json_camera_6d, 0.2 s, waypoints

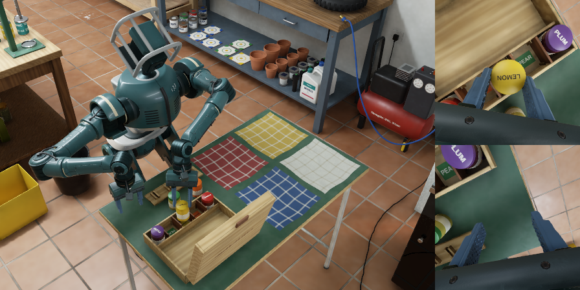R -313 216 1582, 0 75 66, -86 34 -39, 66. L -129 213 1613, -1 96 27, -100 -3 4, 45. Base. Camera 1333, 0 -76 -65
{"right": {"position": [-0.313, 0.216, 1.582], "rotation": [0.518, 0.561, -0.645, -0.855, 0.341, -0.390], "gripper": 0.066}, "left": {"position": [-0.129, 0.213, 1.613], "rotation": [-0.048, 0.269, -0.962, -0.999, -0.027, 0.043], "gripper": 0.045}, "base": [0.000, 0.000, 0.000]}

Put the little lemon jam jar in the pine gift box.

{"right": {"position": [-0.313, 0.216, 1.582], "rotation": [0.518, 0.562, -0.645, -0.855, 0.341, -0.391], "gripper": 0.066}, "left": {"position": [-0.129, 0.216, 1.616], "rotation": [-0.047, 0.269, -0.962, -0.999, -0.027, 0.041], "gripper": 0.035}, "base": [0.000, 0.000, 0.000]}
